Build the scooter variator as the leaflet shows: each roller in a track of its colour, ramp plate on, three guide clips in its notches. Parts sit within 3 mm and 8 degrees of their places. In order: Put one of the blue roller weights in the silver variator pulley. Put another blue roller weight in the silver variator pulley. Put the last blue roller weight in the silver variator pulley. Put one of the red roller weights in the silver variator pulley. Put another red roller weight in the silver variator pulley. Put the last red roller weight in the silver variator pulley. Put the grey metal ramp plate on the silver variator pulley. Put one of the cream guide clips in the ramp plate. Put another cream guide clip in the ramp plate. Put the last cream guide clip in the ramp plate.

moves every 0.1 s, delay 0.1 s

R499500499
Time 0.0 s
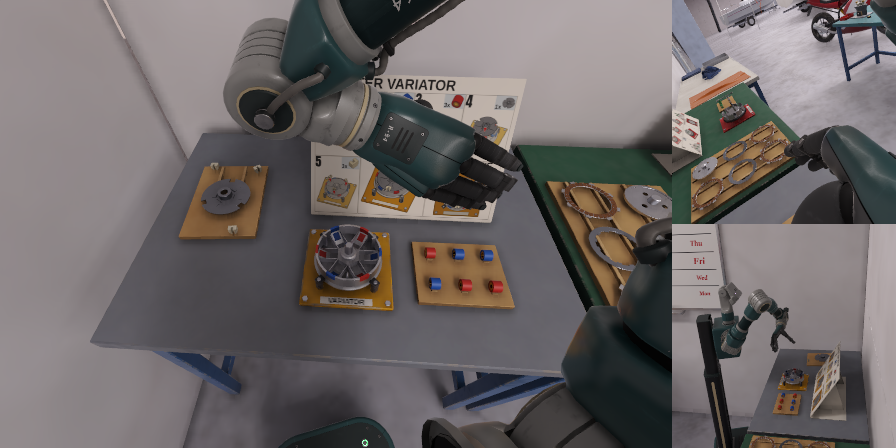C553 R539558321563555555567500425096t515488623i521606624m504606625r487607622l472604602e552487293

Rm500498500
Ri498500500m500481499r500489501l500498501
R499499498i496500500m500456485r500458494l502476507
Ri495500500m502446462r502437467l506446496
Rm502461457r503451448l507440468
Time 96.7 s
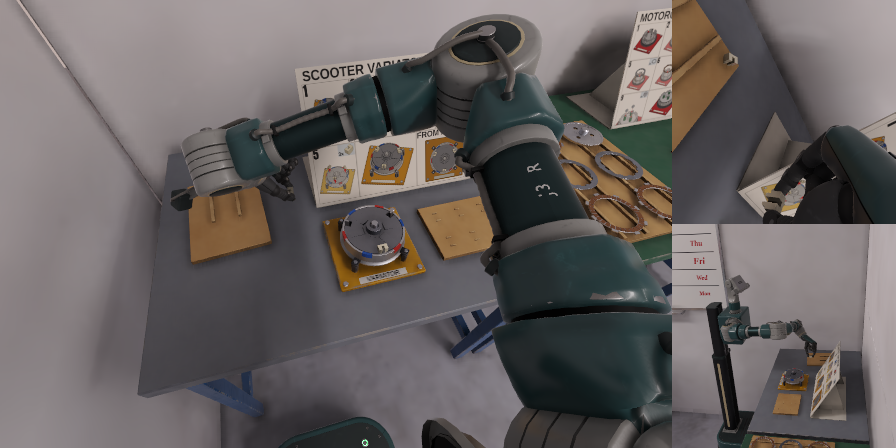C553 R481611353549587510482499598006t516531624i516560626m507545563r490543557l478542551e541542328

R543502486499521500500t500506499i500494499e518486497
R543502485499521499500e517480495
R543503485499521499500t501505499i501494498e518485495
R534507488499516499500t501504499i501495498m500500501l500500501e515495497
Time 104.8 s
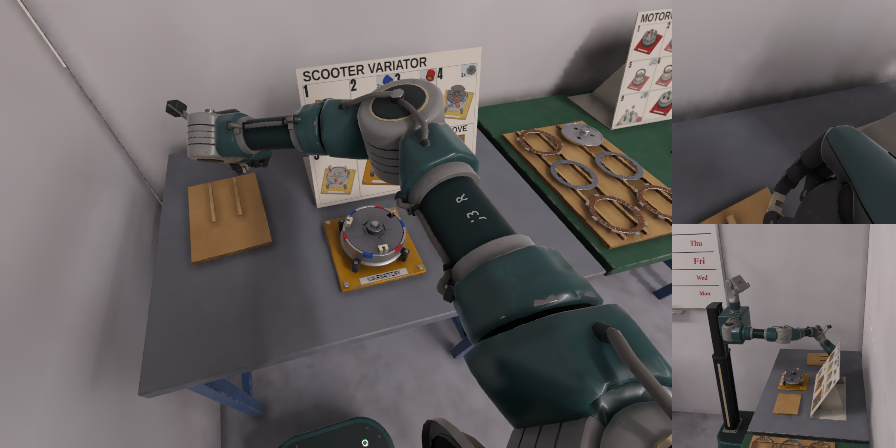C553 R449622386471594519554500584006t515531624i516560626m507544569r491540561l479540555e523558326

R535483465500481499500l500501499e561480504
R537488462500479499500m499500500e563484499
R537491463500479500500t500504499i500496499m500500501r500501501l500499501e563487494
R537491465499479500500t500503500i500497499m500500502
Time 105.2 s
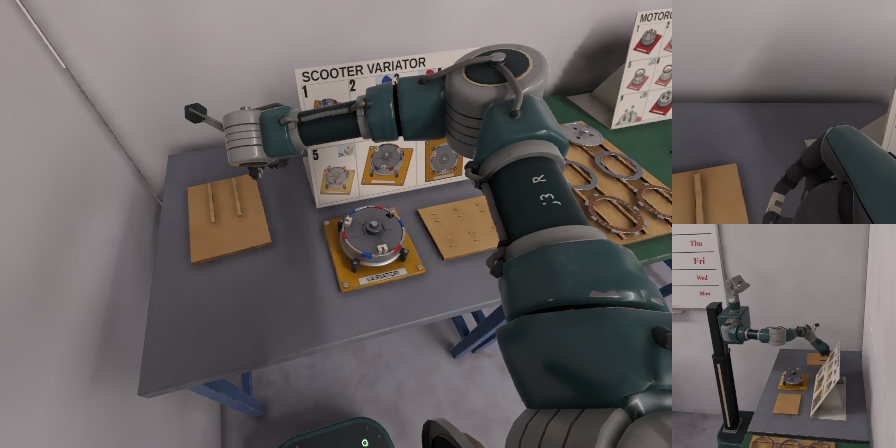C553 R462615372467594511530499595007t515530624i516560626m506544567r490541559l478541554e546549328

R538491467499479500500t500502500i500498499m500500502r500500502l501499502
R539493470499479499500m500500502r500500502l501500502
R541495474500479499500m500500502r500500502
R543496478500480500500t500502499m500500502r500500502l500500502e559496471
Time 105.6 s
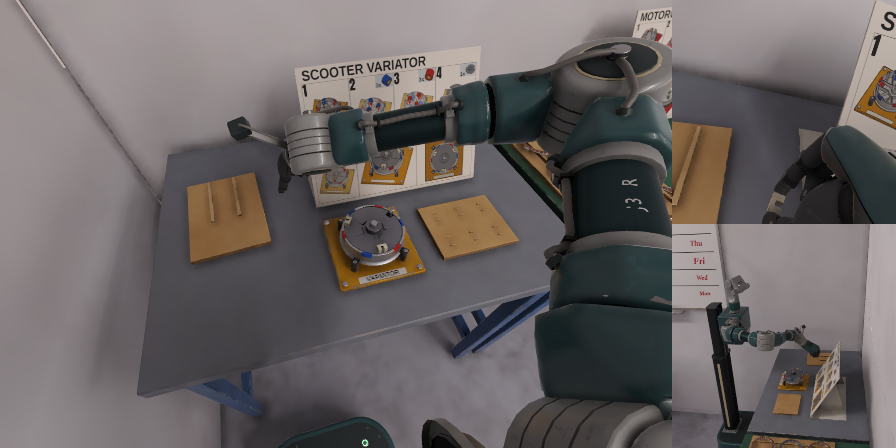C553 R478612360466594501502499600007t515530625i515560626m506544569r490541562l479540556e570545323

R545497482500480500500m500500502
R546498486499480500500t500503499
R547500490499479499500t501506499i501495499
R548500494500479500500t501508498i501493498m500500498r500500498l500500498
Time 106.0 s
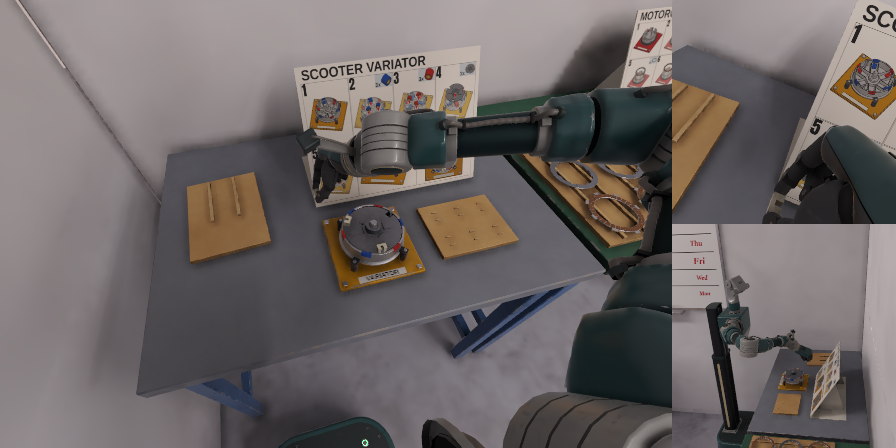C553 R496610353466594491474500597007t515530624i515560626m506544571r490541563l479540558e593544310

R549501497500480500500m500500497r500500497
R549502498500480499500t500506499m500500497l501501498
R549503498500480499500t500505499i501494498m500500497r500501498l501501498
R549503498501480499500
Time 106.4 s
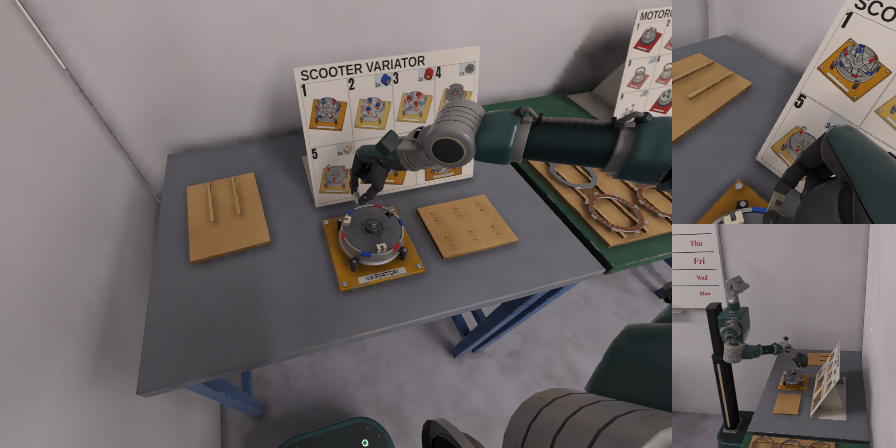C553 R516611352470594482448500586006t515531624i516560626m507544568r490541561l479540555e608547295

R543505498501482500500t500505499i501495499l500500499
R528511497500487500500
R513514498m500500501
R503509499500497499500t500504499i500496499r500500501l500500501
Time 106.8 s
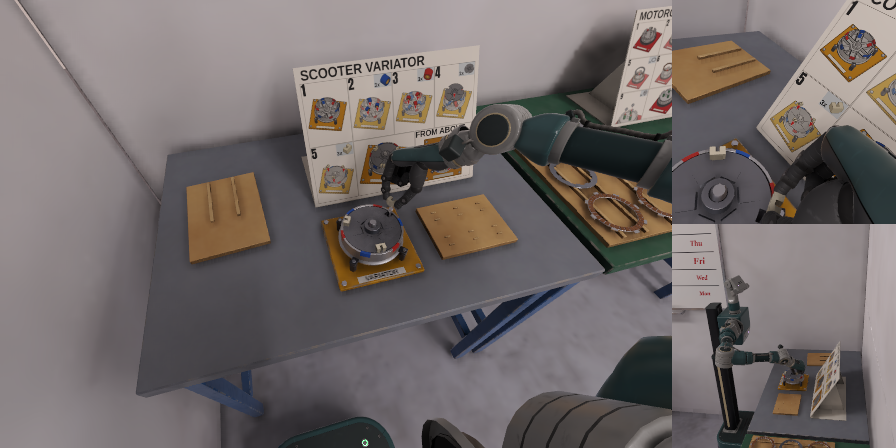C553 R531614351474594477432499573006t515531624i516560626m507544567r490542560l479540554e614552286

Rt500503499i500497499m500500502
Rt500502499m500500502r500499502l501499502
R499499498i500498499m500500502r500499502
Ri501497499m500500502r500499502l500499502
R497500498497501500500t501506499i501495499l500500501
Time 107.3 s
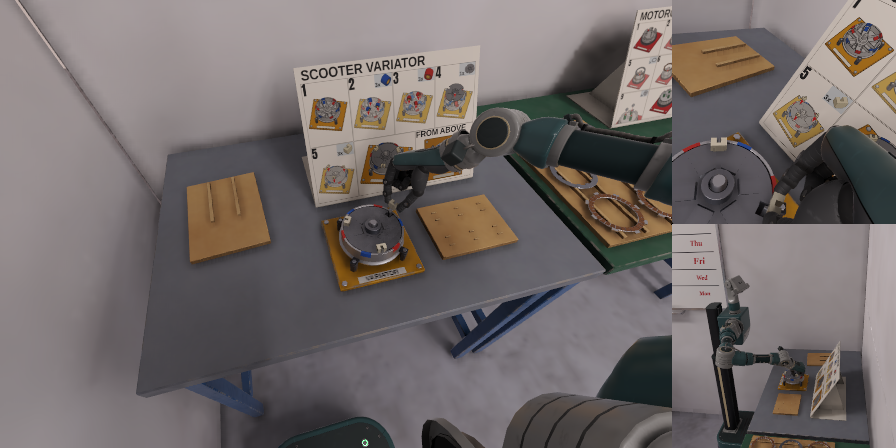C553 R532616351475594476431500572007t515530624i515560626m507544569r490541562l479540556e614552286

R495500497493501500500t501509498i501491498m500500498r500501498l500501499
R495502497491501499500t501509498i501491497m500500497r500500497l501501498
R496503497492501499500t501507498i501492497m500500497r500500497l501501498
R497505498495500500500t501505499i501494498m500500497r500501497l500501498
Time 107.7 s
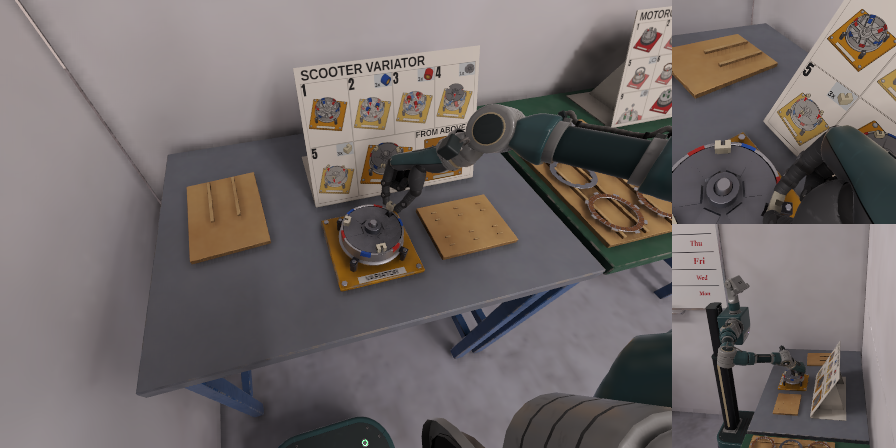C553 R530616350475592470431505573006t515531624i516560626m507544569r490541561l479540556e613552288

R498505498498500500500i501495499r499501498
R499504499t500506499i501494499
R500503499
R500502499t500505499i501494498
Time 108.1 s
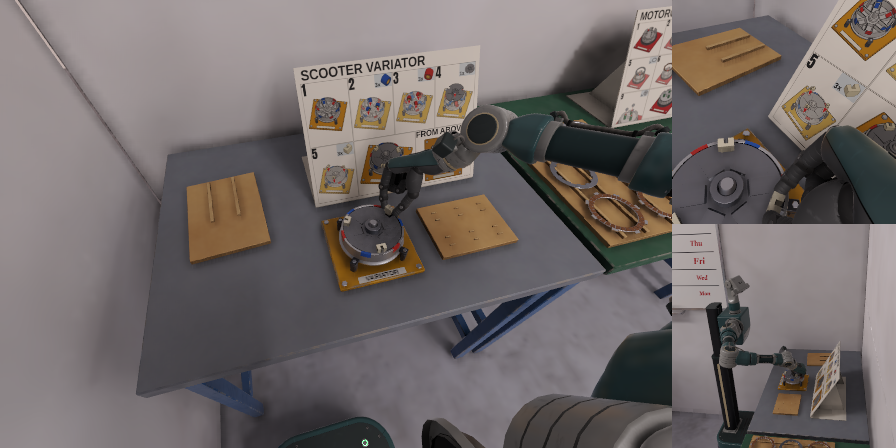C553 R530618350475590465432509572006t516531624i516560626m507544566r490542558l478541554e611552290

R500502499t500503499i500495498m500500501r500500501
R500502499i500496499m500500502r500500502l501499501
R499503499t500502499i500497499m499500503r500500503l501499502
R499503498t501503499m499500503
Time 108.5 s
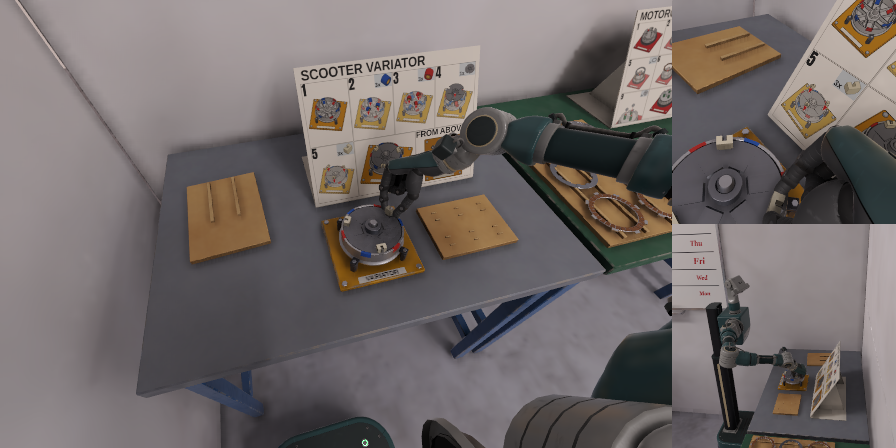C553 R530619350475590465432509572007t515530624i515560626m507544567r490541559l478541554e611552290

R499502498r500500502l500499502
Rt501506499i501494499m500500501l500500501
Rt500508499i501492498m500500499r500500499l500500499
Rt500508498i501491497m500500497r500500497l501501498
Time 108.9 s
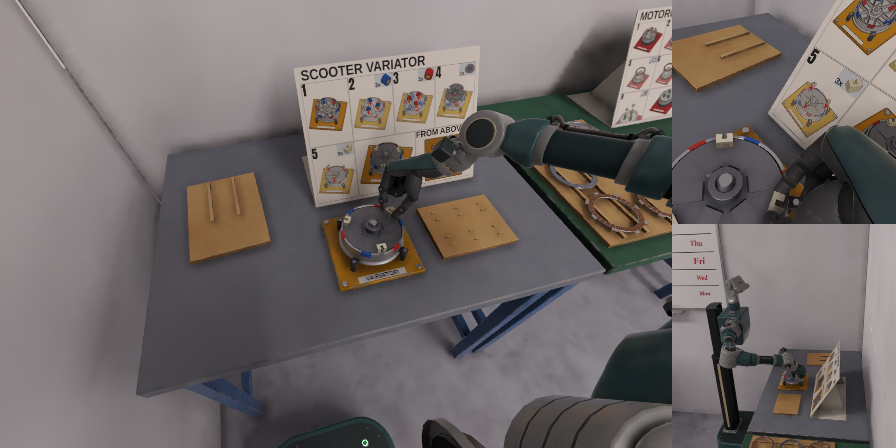C553 R530620350475591466432509572006t516531624i515560626m506544569r490541562l478540556e611552290

Rt500506499i501493498l501501498
Rt501504499i501495499r500501498
Rt501503499i501496499r500501500
Rt500502499i500497499m500500501r500500501
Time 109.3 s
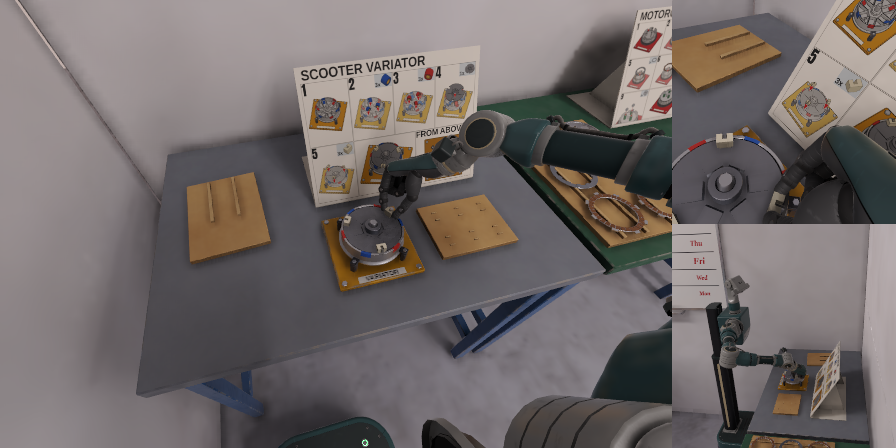C553 R530620350475591466432509572006t515531624i516560626m506544567r490542559l479541554e611552290

Rt500501500i500499500r500499500
Rt499500500i499500500m500500499
R500500499t500499500i500501500m500500499
Rt500498500i500502500
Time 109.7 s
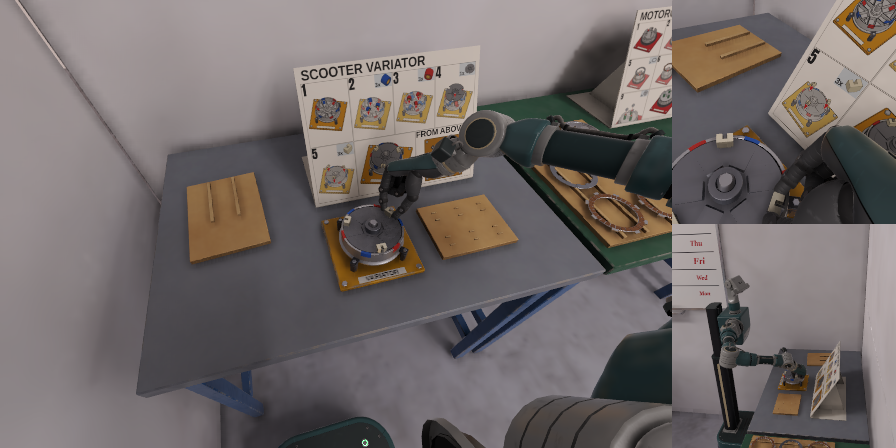C553 R530620350475590466432509572007t515530625i515561626m506544567r490541560l479541554e611552290

Ri500503500
Rt500495500i499507500m500500501r500500501l500500501
Rt500494500i499511499m500499503r500500502l500499502
Rt500497500i499511499m500500505r500499504l500498503
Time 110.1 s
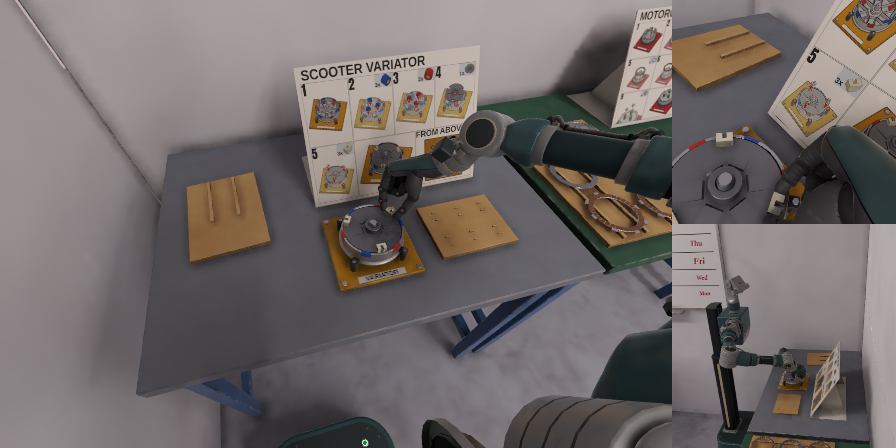C553 R530620350475590465432509572011t515527624i516563626m506544567r490541560l479541554e611552291

Rt500499500i499508499m500500505r500499505l500498503
Rm500500504r500499503
R499500499m500500502r500500502l500500502
R499499499m500500502
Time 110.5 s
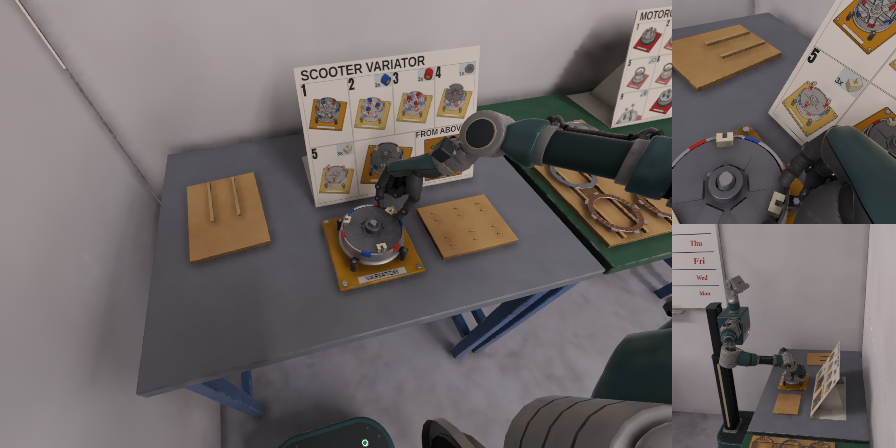C553 R530620350475590465432509572019t515524624i515572624m506543573r490540565l478539558e611553291

R499493499i499502501
R499483499t500496500i499507501r500500501
R499471497t500490500i500509501
R500462495t500486500i501510500
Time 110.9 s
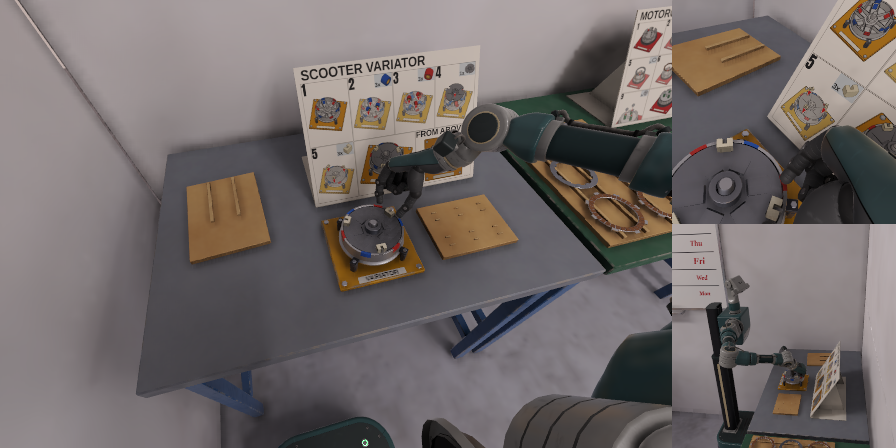C553 R530616350475591466432509572024t515521625i514577625m506543574r490540566l478539559e612552290

R501457491t500490500i501506500
R502458488
R502466488
R501476491e504494492
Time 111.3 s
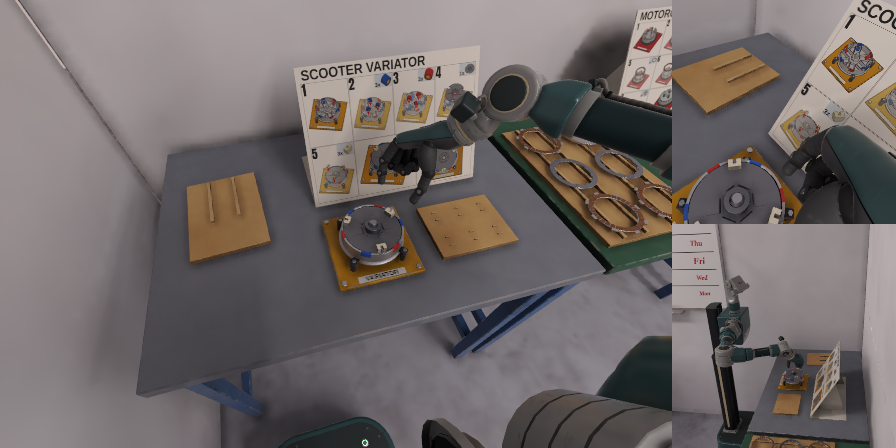C553 R531600347475591466432509573039t515510625i515584625m506543574r490540566l478539559e614550286

R500487495e502495496
hold
hold
hold
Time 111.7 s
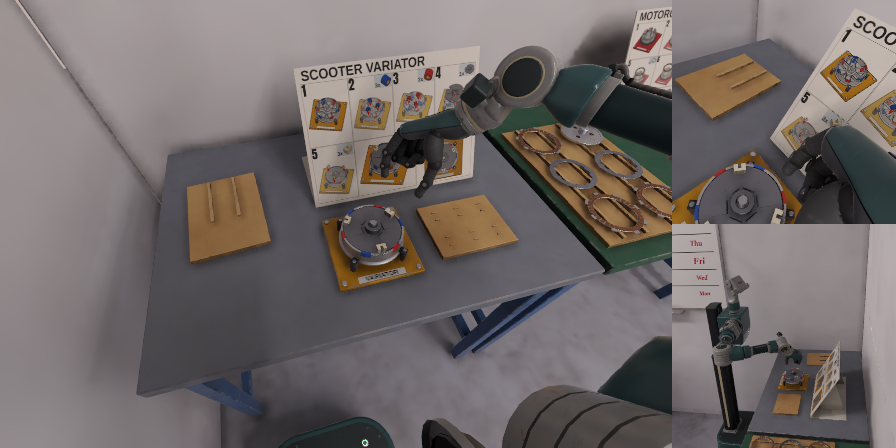C553 R531596345475591466432509572039t515510625i515584625m506543574r490540566l478539559e615549284

hold
hold
hold
R498499498
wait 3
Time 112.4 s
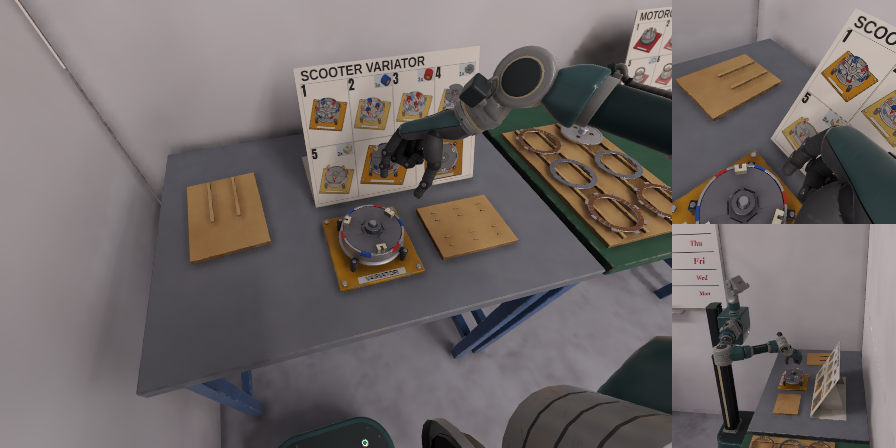C553 R531596345475590465432509572039t515510625i515585625m506543574r490540566l478539559e615549284

hold
hold
hold
hold
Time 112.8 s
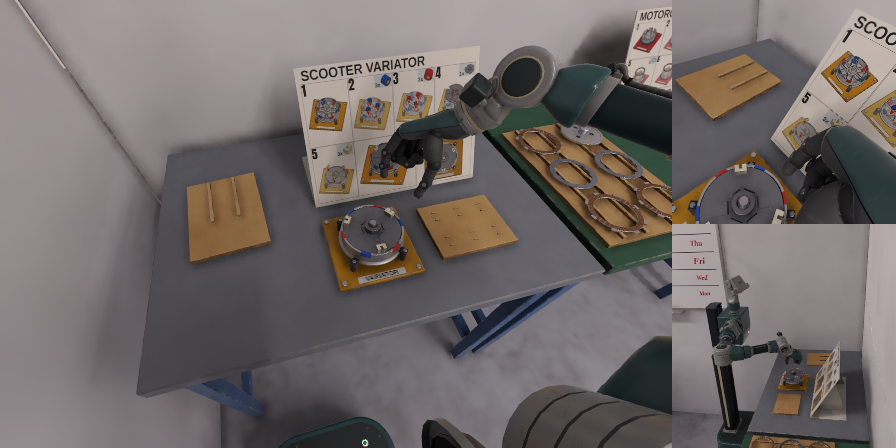C553 R531595345475591465432509572039t515510625i515584625m506543574r490540566l478539559e615549284

hold
hold
hold
hold
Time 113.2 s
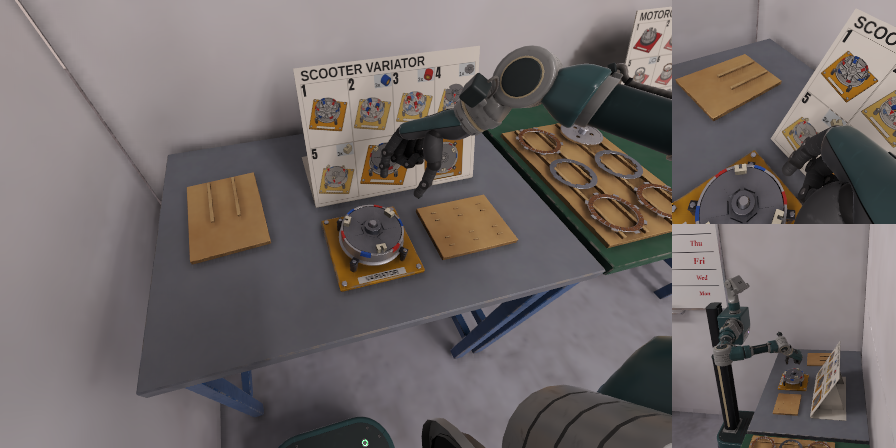C553 R531595345475591465432509572039t515510625i515585625m506543574r490540566l478539559e615549284

done
